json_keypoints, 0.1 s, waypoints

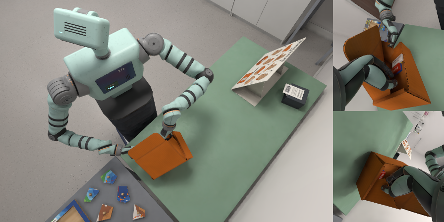R 415 -115 107, 93 15 -33, -17 99 -3, 0, tips 17 36 103, 20 50 107, 4 45 104. L 428 60 196, 25 23 -94, -16 97 19, 3, tips 13 -22 104, 17 -39 99, 4 -36 94. Base. Camera 669 -64 1143, -37 20 -91, 55 83 -4
{"right": {"points": [302.5, -132.9, 146.4, 416.2, -125.3, 107.6, 412.9, -105.6, 106.9], "thumb": [17.3, 36.0, 102.7], "index": [19.9, 49.8, 107.3], "middle": [3.7, 45.1, 103.8]}, "left": {"points": [397.9, 32.2, 309.0, 425.8, 70.8, 198.3, 429.6, 48.3, 193.8], "thumb": [13.1, -21.8, 104.3], "index": [16.7, -38.9, 98.6], "middle": [4.1, -36.2, 94.2]}, "base": [0.0, 0.0, 0.000]}

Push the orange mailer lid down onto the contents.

{"right": {"points": [303.2, -133.2, 146.4, 416.7, -125.6, 106.9, 413.3, -105.9, 106.1], "thumb": [14.4, 45.4, 98.7], "index": [17.2, 36.4, 101.9], "middle": [4.1, 44.2, 102.6]}, "left": {"points": [397.6, 12.4, 304.5, 421.1, 55.0, 193.9, 425.9, 28.0, 188.1], "thumb": [13.3, -22.1, 104.3], "index": [17.3, -51.3, 103.5], "middle": [4.3, -40.2, 96.6]}, "base": [0.1, 0.0, 0.000]}
